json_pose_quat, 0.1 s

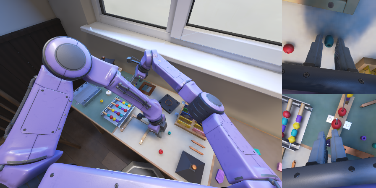R 604 123 120, -4 50 -87, 100 9 0, 13. L 338 -73 19, -14 -31 -94, 91 -42 0, 27. Base. Head 7 52. Camera 126 9 624, 61 8 -79, 12 -99 0
{"right": {"position": [0.604, 0.123, 0.120], "rotation": [0.190, -0.653, -0.712, -0.175], "gripper": 0.013}, "left": {"position": [0.338, -0.073, 0.019], "rotation": [0.094, 0.830, 0.530, -0.147], "gripper": 0.027}, "base": [0.000, 0.000, 0.000], "head": [0.123, 0.908]}

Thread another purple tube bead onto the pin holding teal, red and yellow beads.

{"right": {"gripper": 0.023}, "left": {"position": [0.337, -0.073, 0.019], "rotation": [0.095, 0.830, 0.530, -0.147], "gripper": 0.000}, "head": [0.125, 0.908]}
